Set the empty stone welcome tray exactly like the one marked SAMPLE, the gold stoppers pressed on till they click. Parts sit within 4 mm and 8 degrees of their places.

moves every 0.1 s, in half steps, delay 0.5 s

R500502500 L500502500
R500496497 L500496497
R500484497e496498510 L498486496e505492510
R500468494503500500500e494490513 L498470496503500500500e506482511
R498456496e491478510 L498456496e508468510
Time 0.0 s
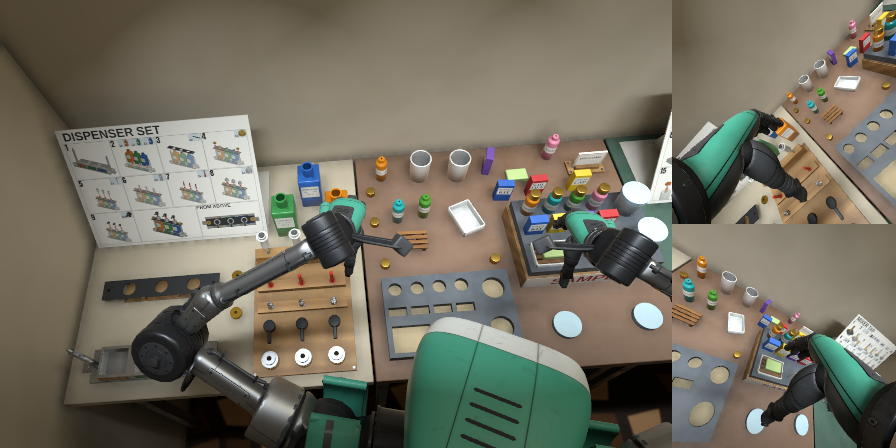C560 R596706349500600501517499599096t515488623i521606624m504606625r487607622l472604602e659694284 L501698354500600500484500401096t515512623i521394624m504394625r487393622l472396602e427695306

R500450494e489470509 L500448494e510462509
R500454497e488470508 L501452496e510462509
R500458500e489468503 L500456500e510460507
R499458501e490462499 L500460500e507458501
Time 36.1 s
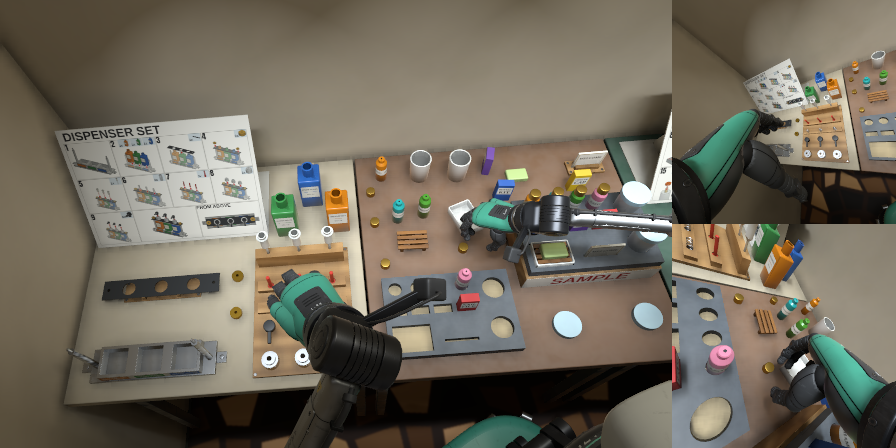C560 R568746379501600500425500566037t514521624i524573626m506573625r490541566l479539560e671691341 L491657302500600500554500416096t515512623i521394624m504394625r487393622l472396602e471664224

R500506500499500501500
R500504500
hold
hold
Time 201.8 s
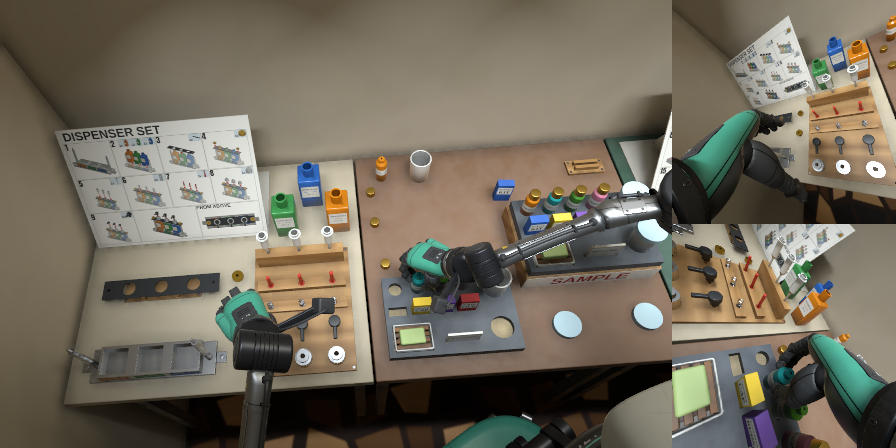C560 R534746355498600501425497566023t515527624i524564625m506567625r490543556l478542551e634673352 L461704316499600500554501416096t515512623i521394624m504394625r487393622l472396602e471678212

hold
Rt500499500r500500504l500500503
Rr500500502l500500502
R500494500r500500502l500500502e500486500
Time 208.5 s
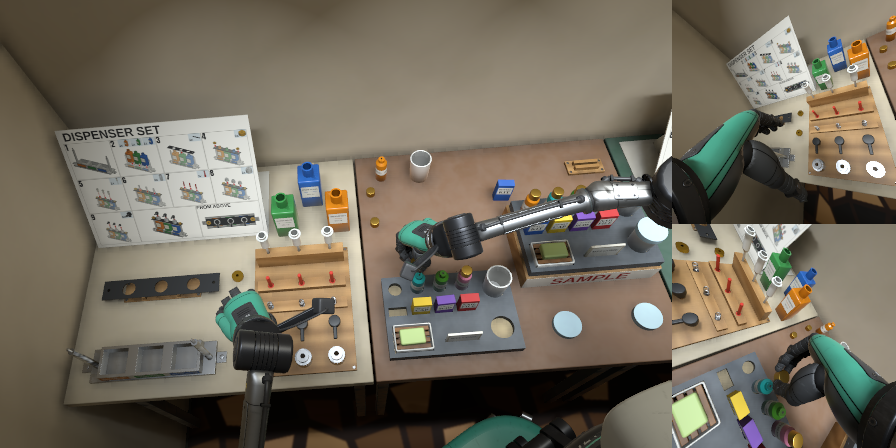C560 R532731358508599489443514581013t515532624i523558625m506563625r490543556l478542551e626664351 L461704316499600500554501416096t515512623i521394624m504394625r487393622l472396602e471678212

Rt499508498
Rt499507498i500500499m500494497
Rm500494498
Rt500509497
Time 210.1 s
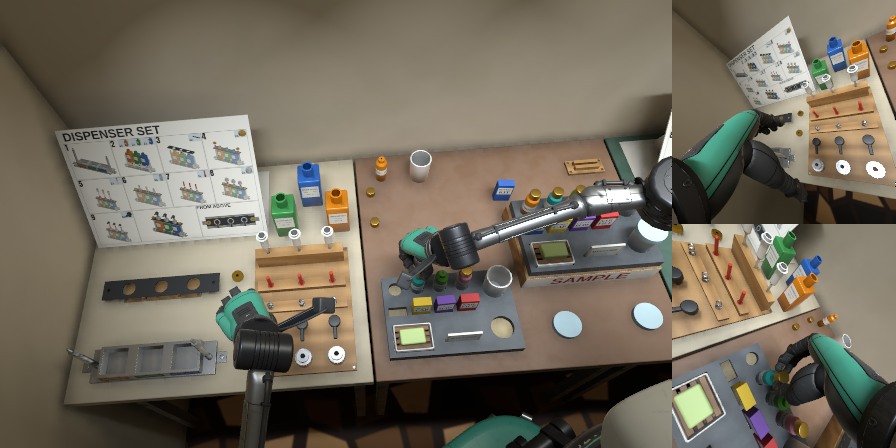C560 R533735356515598490445516582014t515531624i524558624m506563625r490543557l478542551e624665351 L461704316499600500554501416096t515512623i521394624m504394625r487393622l472396602e471678212

Rt499505499m500495498r500499501
R501506496
R503502494l500500501e501488499
Ri500501500
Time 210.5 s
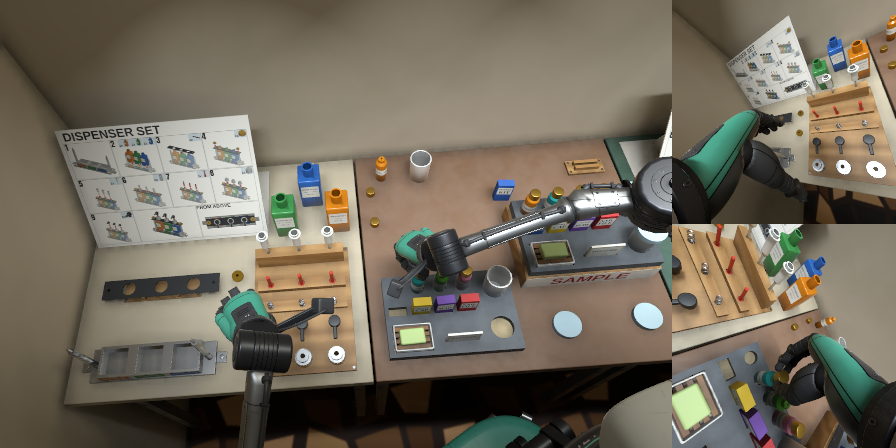C560 R533736356521598494445517582015t515531624i524559625m506563625r490543557l478542552e619664349 L460704316499600500554501416096t515512623i521394624m504394625r487393622l472396602e471678212

R503502497503500503500t500505499r500500501
R503506497507500504500t500504499
R503508497512500508500i500499500m500496499l500499501
R503508497515500511500r500500501
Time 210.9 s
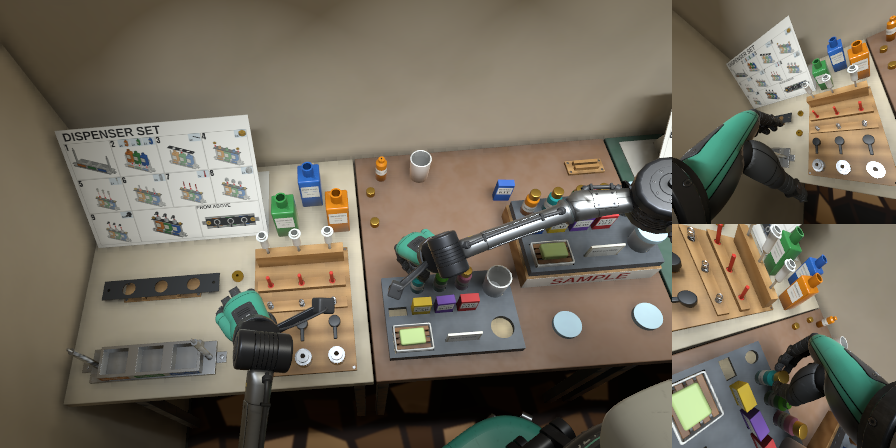C560 R533737356521598494445516582015t515531624i524559625m506563625r490542558l479541552e619665350 L460704316499600500554501416096t515512623i521394624m504394625r487393622l472396602e471678212

R501508496513500509500t500505498i499498499
R500504497512500508500
R500504500509500505500t500505499i500499499m500496498
R501504499507500504500t500508498i500498499m500494497r500500499l501501499
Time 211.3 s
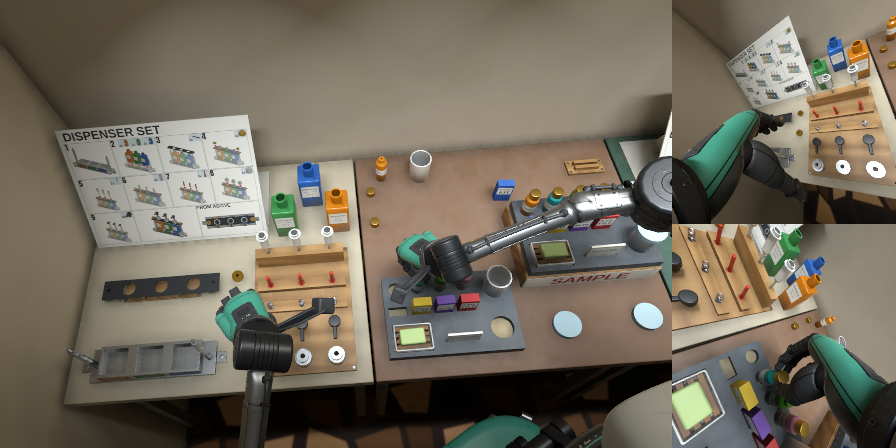C560 R533737355519598498445513583016t515530625i524560625m506562625r490542559l478541553e619663349 L461704316499600500554501416096t515512623i521394624m504394625r487393622l472396602e471678212

Rt501512497i500497499m500493497r500500498
R500502500501500501500r500501497l500501498
Rm499493497
Rl500501498
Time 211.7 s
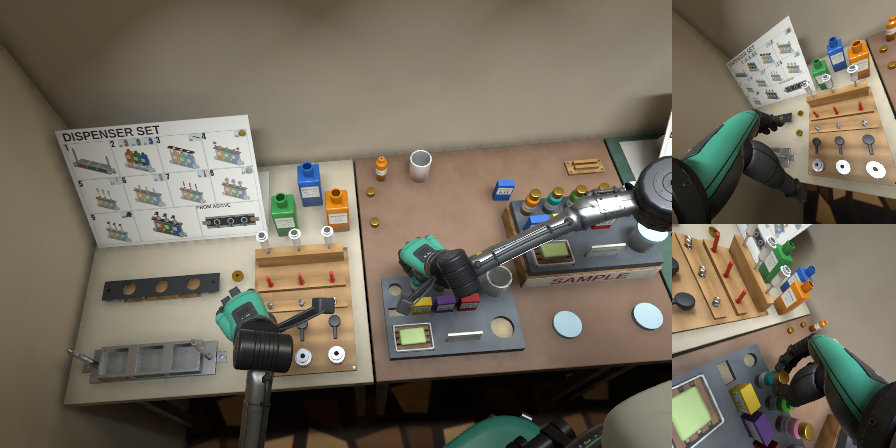C560 R533738355513599507445502583015t515530624i523559625m506562626r490542560l478540554e620664350 L461704316499600500554501416096t515512623i521394624m504394625r487393622l472396602e471678212

Rt500511497
Rt500506499i500499500m500496499l501500500
Rt500499500i500501500m501500500l500499501
Rm501501500
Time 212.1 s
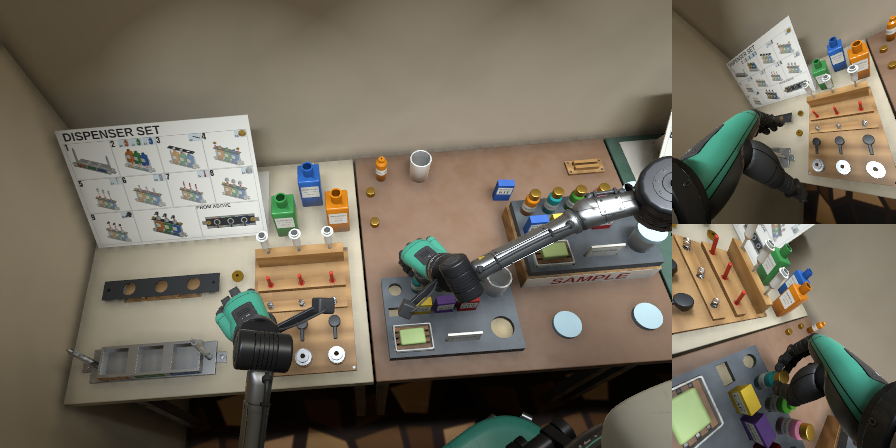C560 R533738355512599509445499583014t516531624i524558625m507562625r490542557l478541552e620664350 L461704316499600500554501416096t515512623i521394624m504394625r487393622l472396602e471678212

Rt500498500i500502500m500502500
Rt500498500i500503500m500502500
Rt500498500i500503500m500503500
Rt500492500i500510501m500508500r500498503l501499502
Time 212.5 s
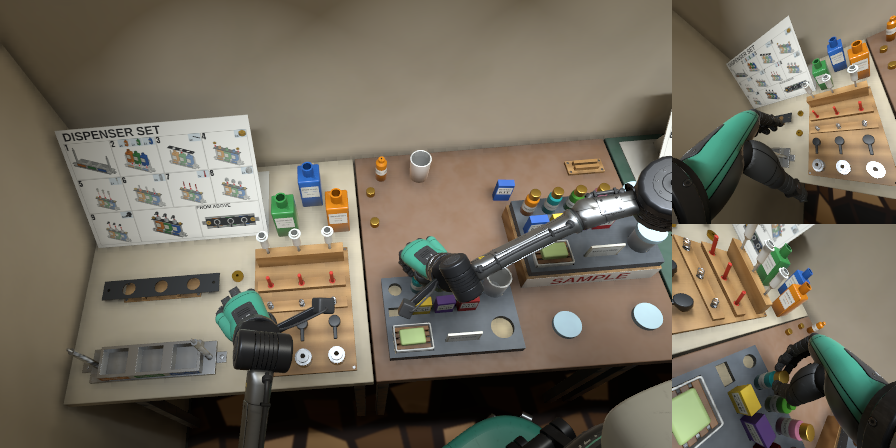C560 R533738355512599509445499583014t516531624i524558625m506562625r490543557l478542551e620664350 L461704316499600500554501416096t515512623i521394624m504394625r487393622l472396602e471678212

Ri500511501r500497504l501498503
Rr500498506l501499505
Rm500502500
Rr500500504l500499503
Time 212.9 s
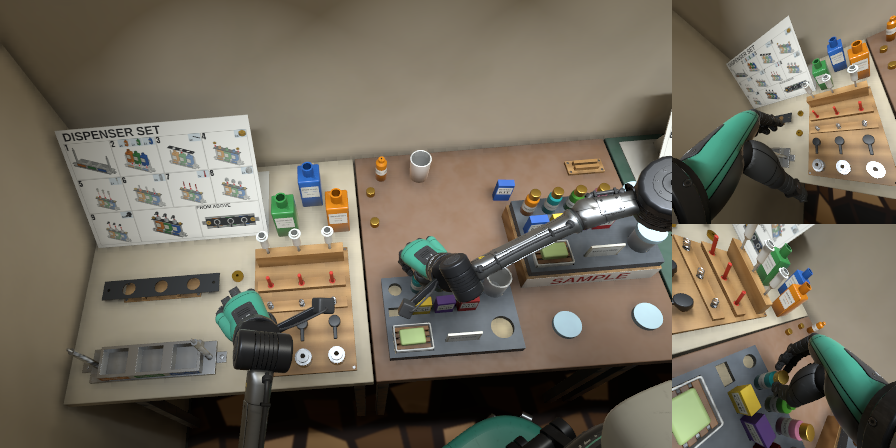C560 R533738355512599509445499583019t516528624i524561625m506565625r490543557l478541552e620664350 L461704316499600500554501416096t515512623i521394624m504394625r487393622l472396602e471678212

Rl500500502
Rr500500502l500500502
Rr500500502
R500498500
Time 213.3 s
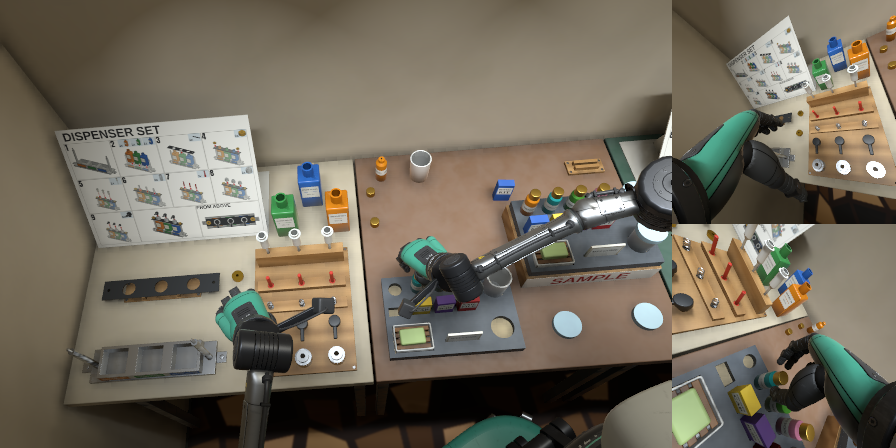C560 R533738355512599509445499583036t515521624i524572626m506572625r490540562l479539556e620664350 L461704316499600500554501416096t515512623i521394624m504394625r487393622l472396602e471678212

R501488501
R498476509
R490468523499500501500
R479470548497500503500e501484499
R466480574497500506500e494492497
R458496591496500507500e489506498
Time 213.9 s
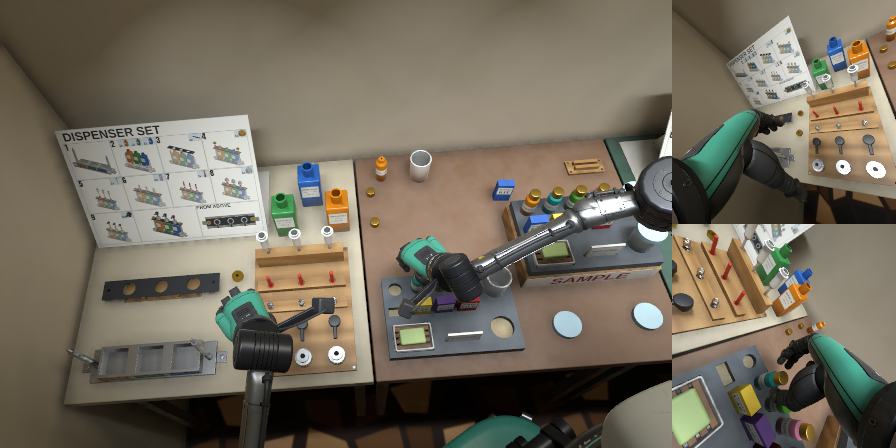C560 R533738355512599509445499583037t515521624i524572626m506573625r490540566l479539559e620664350 L461704316499600500554501416096t515512623i521394624m504394625r487393622l472396602e471678212

R456508600495500509500e479518497
R457522601495500509500
R456532600495500509500
R457546596495500509500
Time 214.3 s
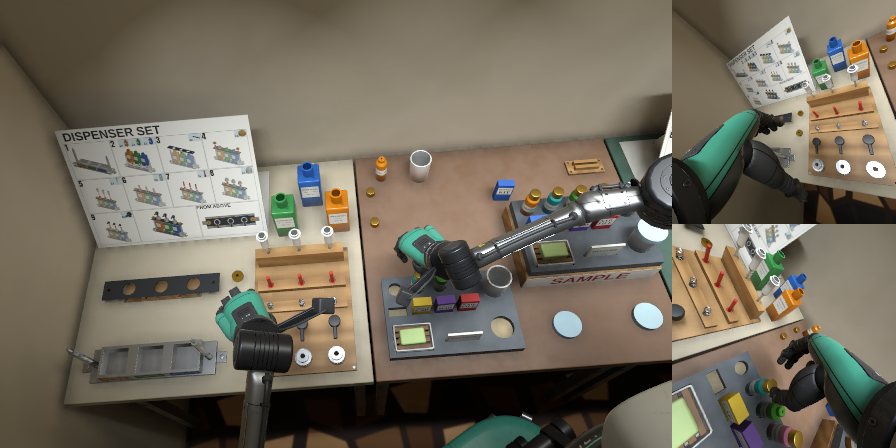C560 R531732360511599508445499583037t515521624i524572626m506573625r490540566l479539559e621662350 L461704316499600500554501416096t515512623i521394624m504394625r487393622l472396602e471678212

R461558589496500507500
R467568573499500507500
R477570549500502506500
R486562528
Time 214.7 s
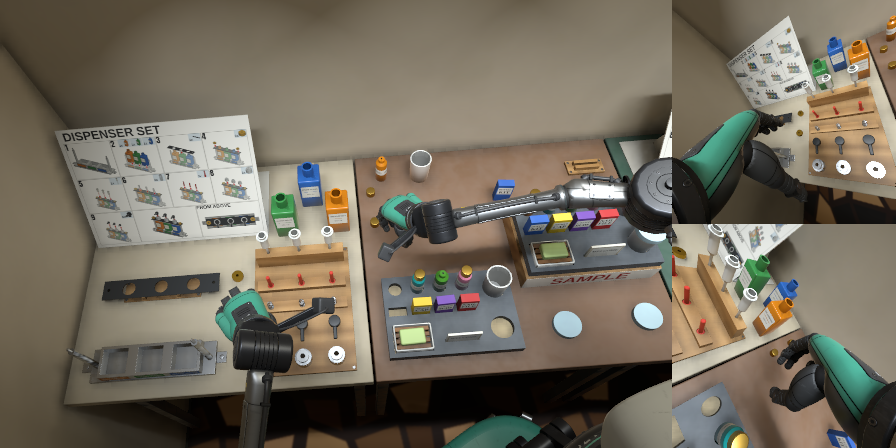C560 R523732379506600504445500583037t515521624i524572626m506573625r490540566l479539559e617665349 L461704316499600500554501416096t515512623i521394624m504394625r487393622l472396602e471678212

R495546512500500503500
R497530503
R500518500501500501500
R499510499
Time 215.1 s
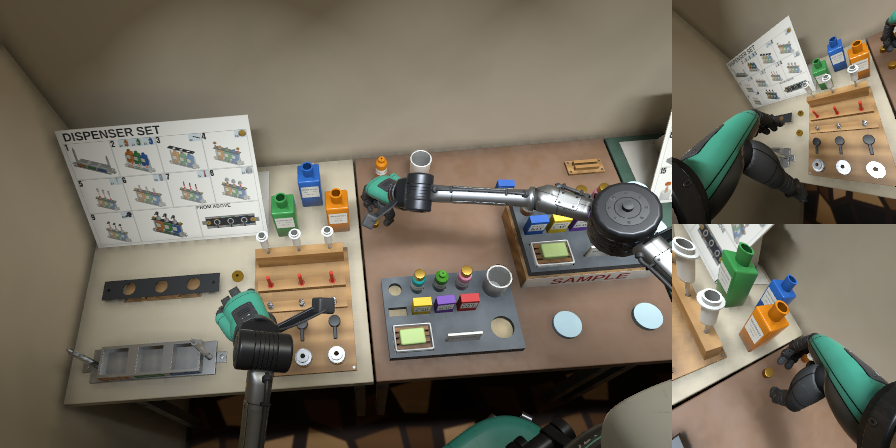C560 R515742396502600501444501583037t515521624i524572626m506573625r490540566l479539559e605677345 L460704316499600500554501416096t515512623i521394624m504394625r487393622l472396602e471678212

hold
R500504500
hold
hold
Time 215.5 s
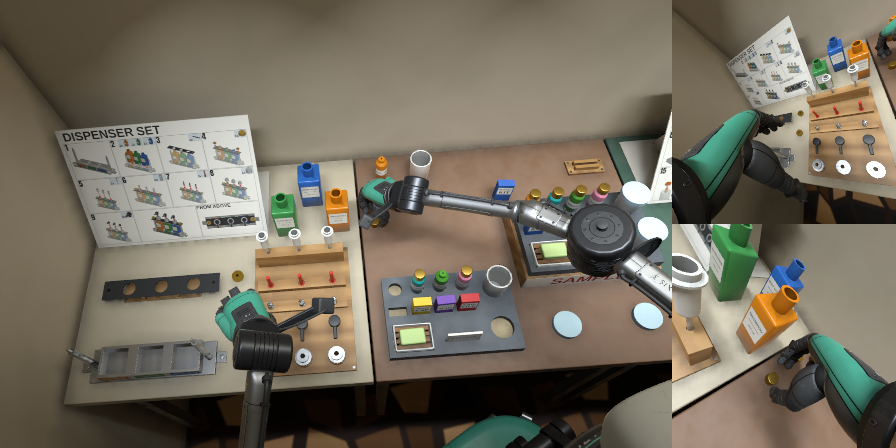C560 R513751400500600500445500583037t515521624i524572626m506573625r490540566l479539559e600684341 L460704316499600500554501416096t515512623i521394624m504394625r487393622l472396602e471678212

hold
R497514500t500501500i500499500m500499500
R497526500t500506499i500496499m500497499r500500499
R499532499t500502500i500497500m500497500r499500500
R500526500t500504500i500498500m500498500
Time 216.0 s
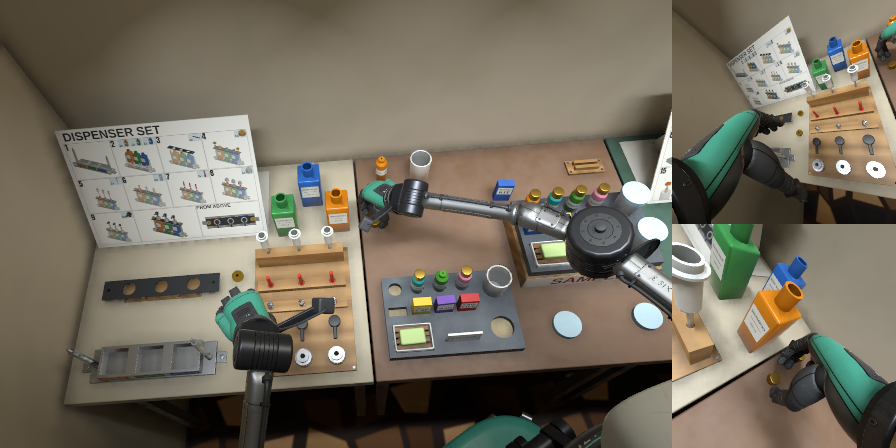C560 R513753400500600501445499583037t515521624i524572626m506573625r490540566l479539559e600684341 L461704316499600500554501416096t515512623i521394624m504394625r487393622l472396602e471678212

R499518499t500509498i499495499m500496499r500501498l500500498
R500512500t500501500i500499500m500499500r501500500l501500500
Ri500501500r500500501
Rl500500501
Rl500500501
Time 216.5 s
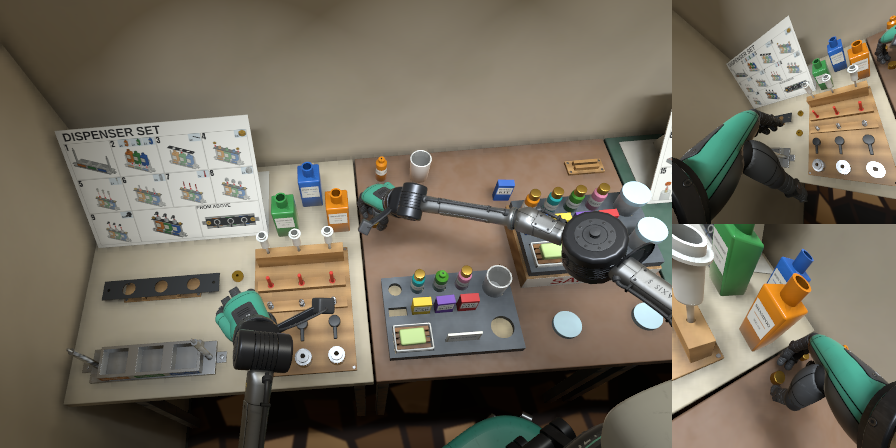C560 R513756400500600501445499583031t516524624i524569625m506570625r490540566l479539559e598687339 L460704316499600500554501416096t515512623i521394624m504394625r487393622l472396602e471678212

Rt500499500
hold
Rt500504500i500496500m500495500
hold
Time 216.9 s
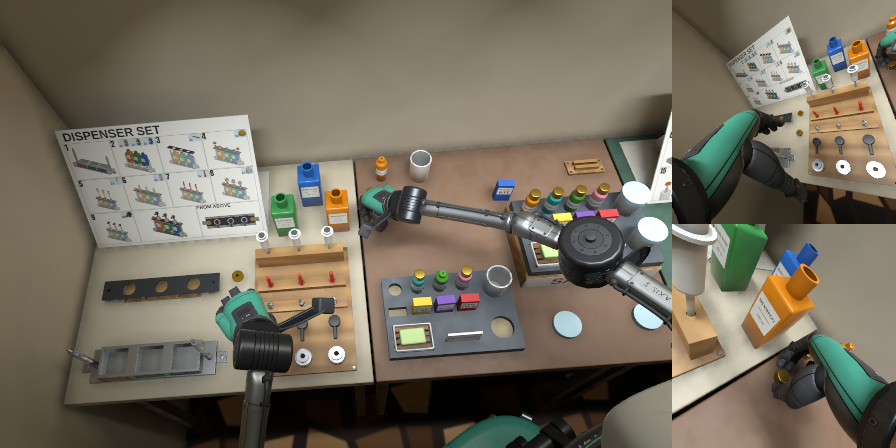C560 R513759400500600501445499583026t515527624i524568625m506568625r490540566l479539559e597688338 L461704316499600500554501416096t515512623i521394624m504394625r487393622l472396602e471678212

Ri500496500m500495500
Rt500503500i500495500m500495500
Rt500503500
Rt500499500i500498500m500499500
Rt500505498i500499499m500498498r500500499l500500499
Rt501512496i499496498m500495497r500500497l500500497
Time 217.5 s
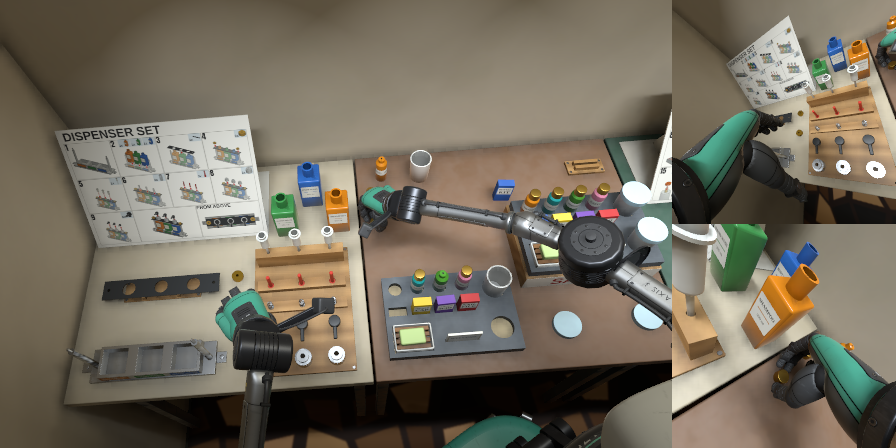C560 R513759400500600501445499583022t515528624i524566625m506565625r490540566l479539560e597688338 L461704316499600500554501416096t515512623i521394624m504394625r487393622l472396602e471678212

Rt501517495i499494498m500492497l501500497
Rt500514496r500500497
Rt500510497i499496499r500500497l501501497
Rt499507498i499498499m499493497
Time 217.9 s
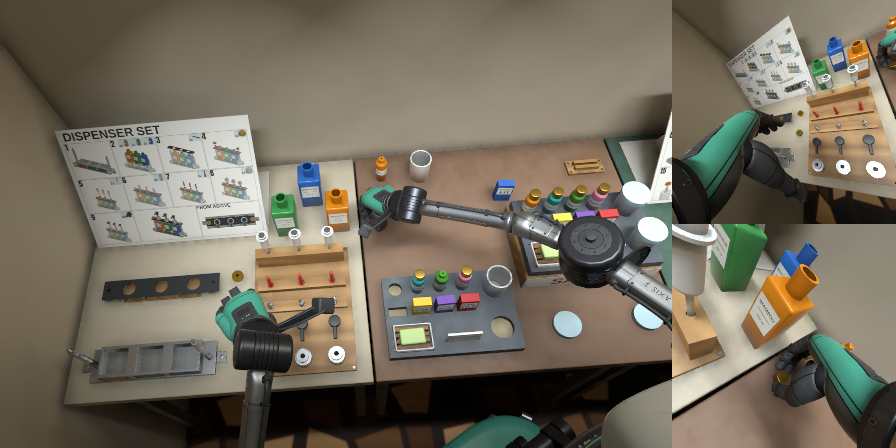C560 R513759400500600501445499583019t516528624i524562625m506563626r490540566l479539560e597688338 L461704316499600500554501416096t515512623i521394624m504394625r487393622l472396602e471678212

Rr500500497
Rr500501497l500500498
R500498500l500500498
R500486500e506480508
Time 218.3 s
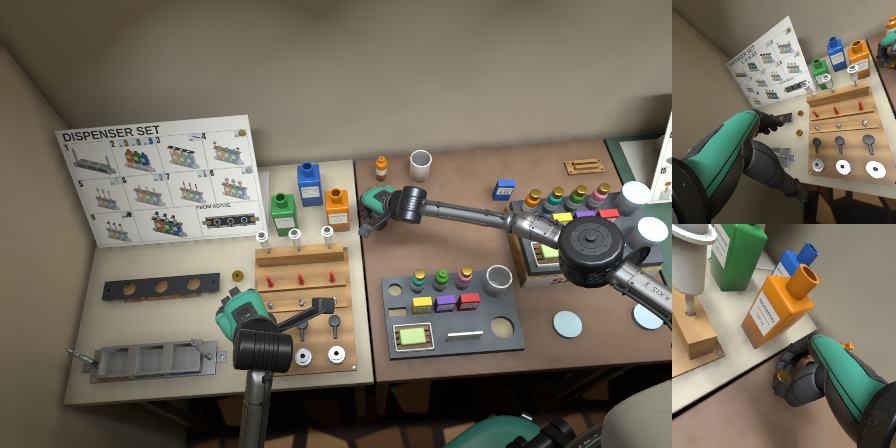C560 R513759400500600501445499583014t516532623i523560624m507563625r490540563l479539557e597688338 L461704316499600500554501416096t515512623i521394624m504394625r487393622l472396602e471678212

R507468493r500501498l500501498e524464524
R517450478499500499500e547448537
R533440457494500497500t499509498r500501498e569438546
R548432441493500496500t499511497i500497499m500493497l500501499
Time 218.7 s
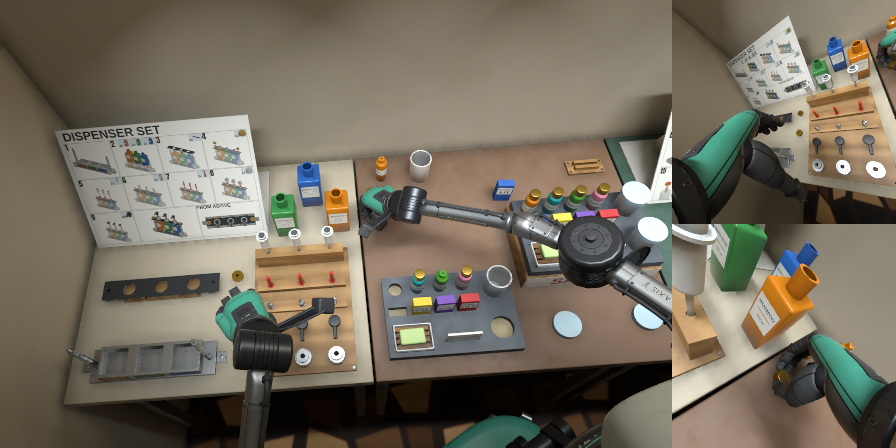C560 R513759400500600501445499583015t516531623i523561624m506562625r490540560l479540554e597688338 L461704316499600500554501416096t515512623i521394624m504394625r487393622l472396602e471678212

R558434426491500495500t500513497i500496499m500492497r500501499
R564436420493500493500t500513496i500495499m500491496r500501499
R565446416491498492500t500514496m500490496e576448517
R566452414490498493500i499495499e573454512
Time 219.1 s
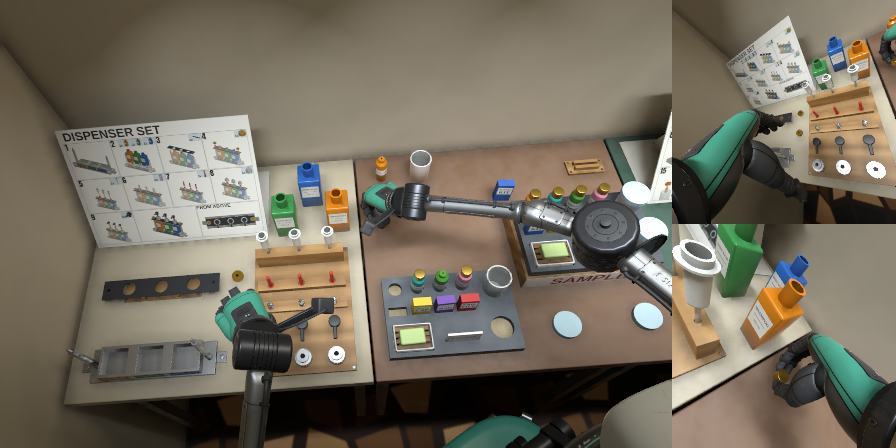C560 R515751397500600501445500583015t516531623i523561624m506562625r490541557l478541552e602682342 L460704316499600500554501416096t515512623i521394624m504394625r487393622l472396602e471678212

R568460413488500492500e567460506
R569468414488500492500e564472504
R562482422490500493500e551476500
R550502435493500493500
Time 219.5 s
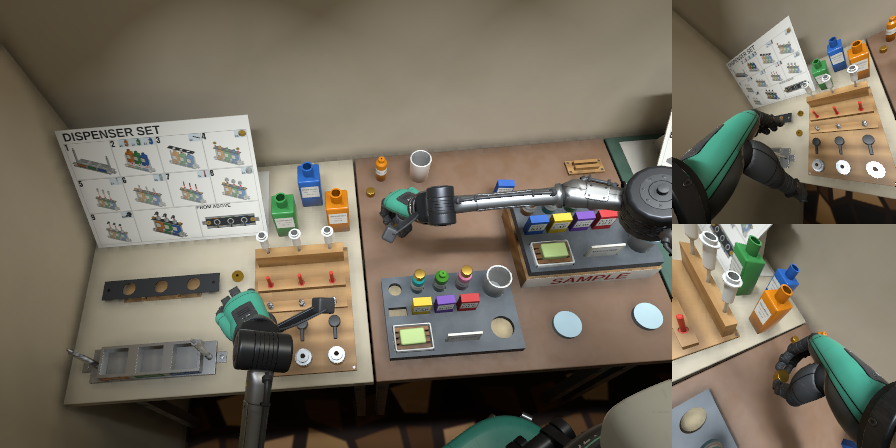C560 R526738382503600496445505584014t516532624i523560624m506562625r490542556l478542551e619671350 L461704316499600500554501416096t515512623i521394624m504394625r487393622l472396602e471678212

R534514456494500495500
R517524478
R505524491t499509497i500498499m500492497
R501518499
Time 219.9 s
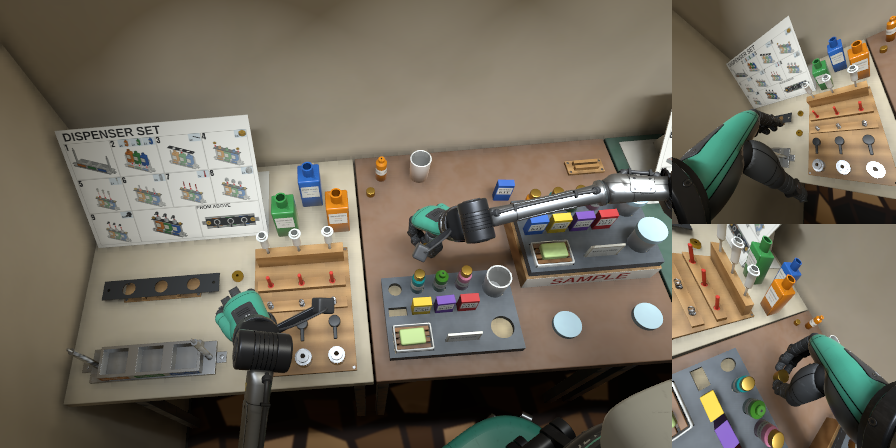C560 R540731365507599490445512583014t516532624i523559625m506562625r490543556l478542551e633663352 L461704316499600500554501416096t515512623i521394624m504394625r487393622l472396602e471678212

R500510500
hold
hold
hold
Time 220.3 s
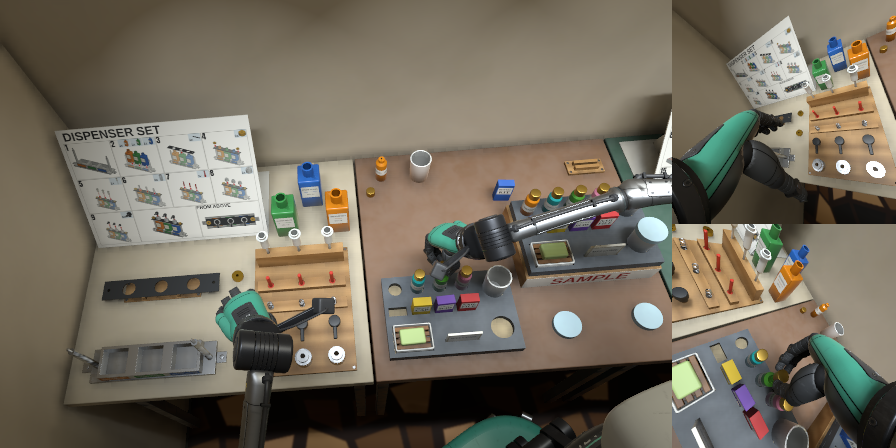C560 R546733357509599487446516582014t516532624i523559625m506562625r490543556l478542551e638663352 L461704316499600500554501416096t515512623i521394624m504394625r487393622l472396602e471678212

hold
hold
R500504500
R500508500500498503500
R501512501
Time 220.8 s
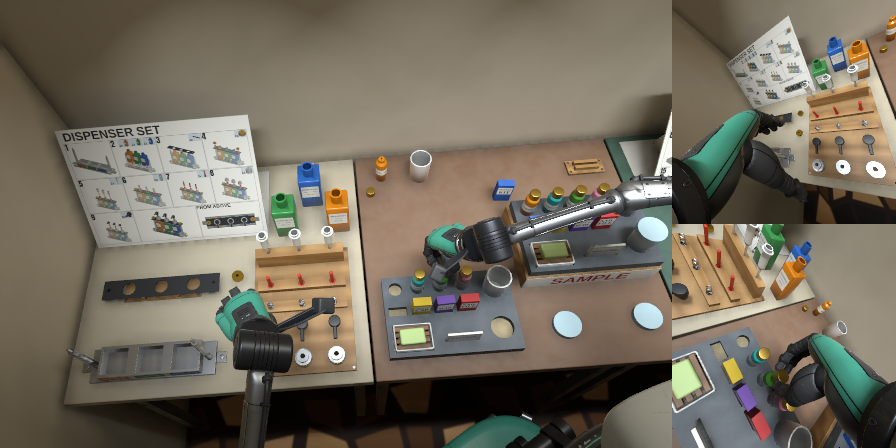C560 R546735357509599486446517582014t515531624i524560624m506562625r490543556l478542551e638664352 L461704316499600500554501416096t515512623i521394624m504394625r487393622l472396602e471678212

R501512501500500503500
R500510500
R503506497
R504504496
R504504496
R501504496503500500500
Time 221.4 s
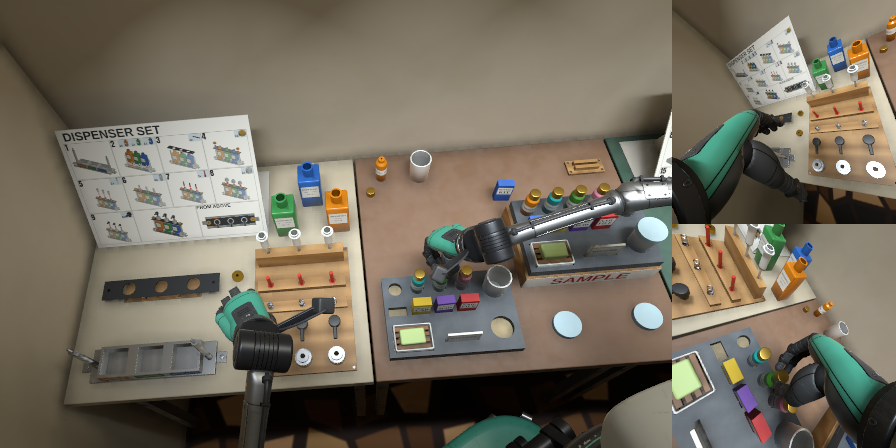C560 R546736357508599486445516582014t515531624i524560624m506562625r490543556l478542551e638664352 L461704316499600500554501416096t515512623i521394624m504394625r487393622l472396602e471678212

R501504496506500503500
R503504497510500507500
R503506500513500509500
R501508499513500509500
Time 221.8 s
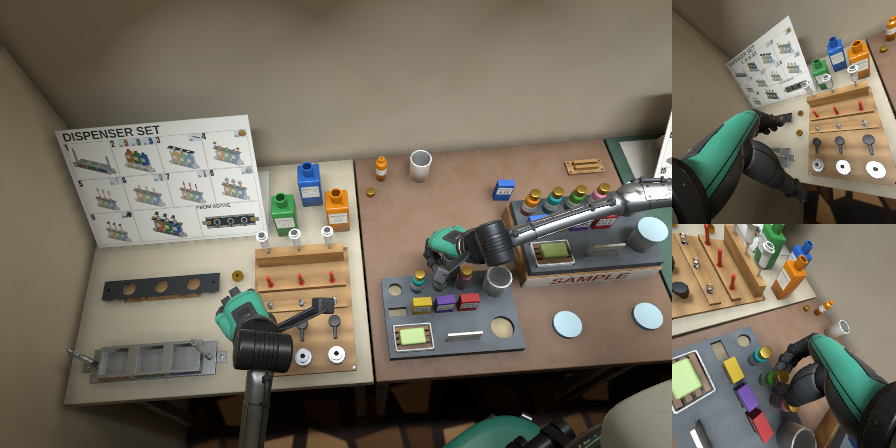C560 R546737357507599486445515582014t515531624i524560624m506562625r490543556l478542551e639665352 L460704316499600500554501416096t515512623i521394624m504394625r487393622l472396602e471678212

R501506499513500509500
R501506499510500507500
R501504499507500507500
R500504497504500504500
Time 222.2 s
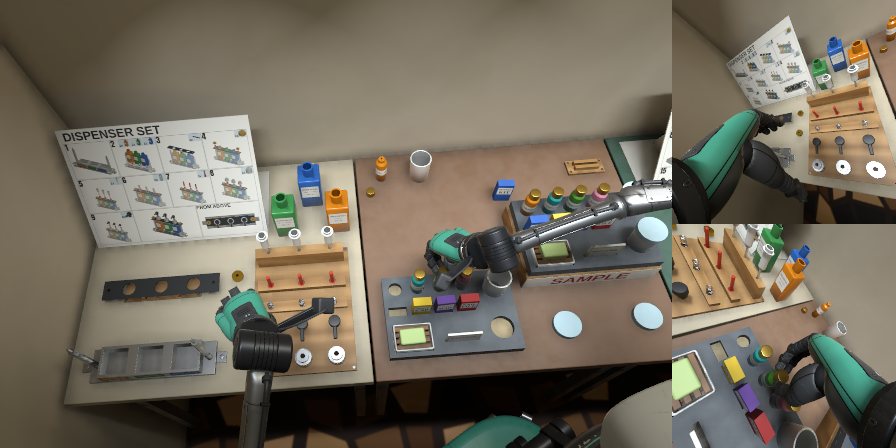C560 R546738356505600491445510583014t515531624i524560624m506562625r490543556l478542551e639665352 L460704316499600500554501416096t515512623i521394624m504394625r487393622l472396602e471678212

hold
hold
hold
Rt500505499i500499500m500496499
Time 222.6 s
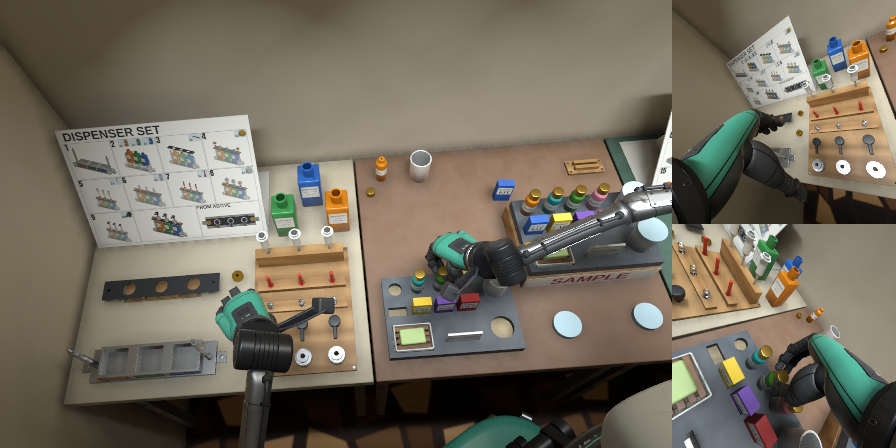C560 R546738356500600500444500583014t515531624i524560624m506562625r490543556l478542551e641666352 L461704316499600500554501416096t515512623i521394624m504394625r487393622l472396602e471678212

Rt501500500i500499500m500499500
Rt500499500i500501500m500501500
Rt500498500i500502500m500502500
Rt499498500i500503500m500503500
Rt500498500i500503500m500503500
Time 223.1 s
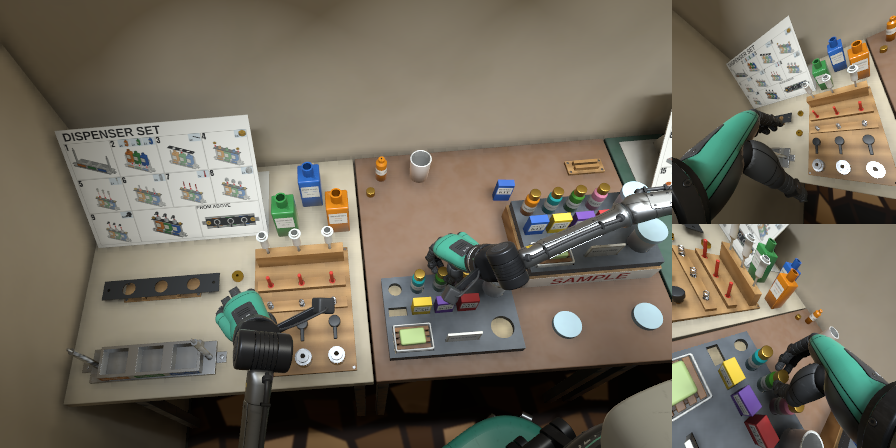C560 R546739356498600501444498583014t515531624i524560624m506562625r490543556l478542551e641667352 L461704316499600500554501416096t515512623i521394624m504394625r487393622l472396602e471678212

Rt500495500i500507500m500506499r500500503l500499503
Rt500495500i500507500r500499504
Ri500506501m500504500r500498507l501498506
Rl500499503
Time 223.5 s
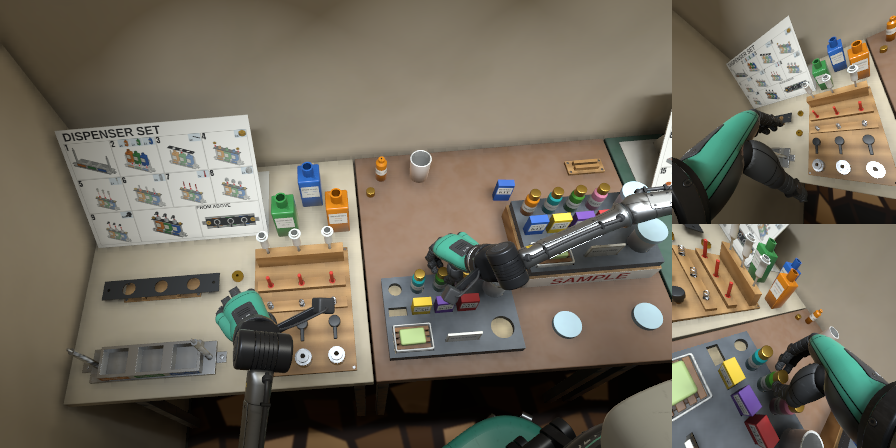C560 R546739356498600501444498583018t516529624i524561624m506564626r490543556l478542551e641667352 L461704316499600500554501416096t515512623i521394624m504394625r487393622l472396602e471678212

Rr500500503l500500503
Rr500500502l500500502
R501496501r500500502
R501488501e504484498
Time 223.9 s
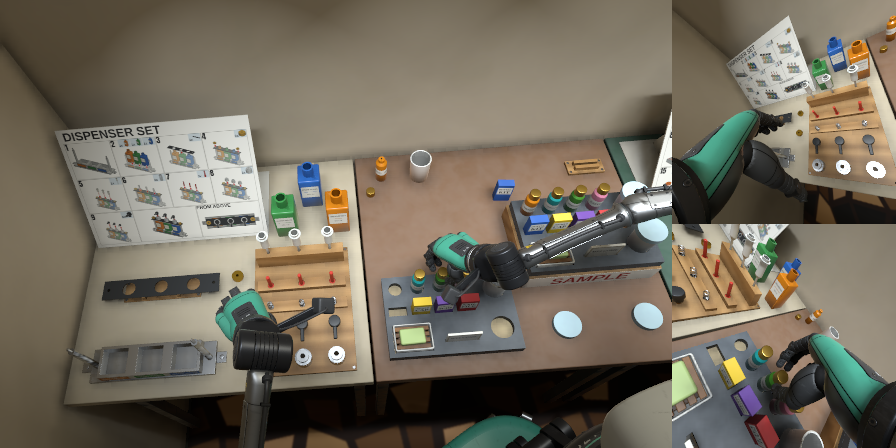C560 R546739356498600501444498583028t515525624i524567624m506569625r490542558l478541553e641667352 L461704316499600500554501416096t515512623i521394624m504394625r487393622l472396602e471678212

R505474507500502500500r500500502l501500501e505478497
R514460518500506500500e520474496
R529456537500512500500e532478494
R544458561500518500500l500499501e548482492
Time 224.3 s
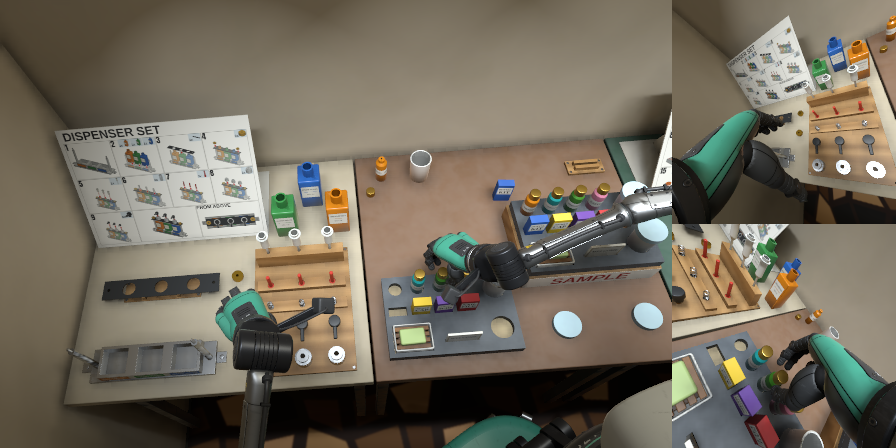C560 R546739356498600501444498583032t515523624i524570625m506571625r490541564l478540557e641667352 L461704316499600500554501416096t515512623i521394624m504394625r487393622l472396602e471678212

R557468578501522499500e552488490
R564480587501526499500i500501500e550492489
R567492590499528499500
R566498591499528499500
